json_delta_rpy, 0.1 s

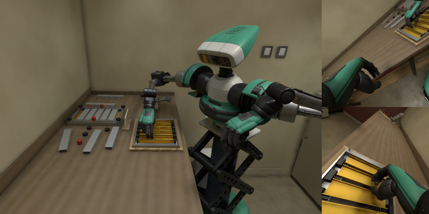R 395 -143 28, -6 2 -100, 65 76 -2, 11, tips 15 37 123, 24 65 127, 6 60 125, -10 41 62, -22 40 56. L 328 310 194, -1 0 -100, -88 48 1, 16, tips 15 -31 125, 23 -61 126, 7 -62 126, -10 -40 66, -21 -39 59. Base. Camera 850 684 573, -49 -79 -38, -86 52 3

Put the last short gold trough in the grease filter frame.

{"right": {"grip": 0.17, "thumb": {"thumb_x": -0.4, "thumb_y": -2.4, "thumb_z": 0.9}, "middle": {"middle_x": 1.0, "middle_y": -0.4, "middle_z": 0.0}, "ring": {"ring_x": 0.0, "ring_y": -0.8, "ring_z": 1.1}}}
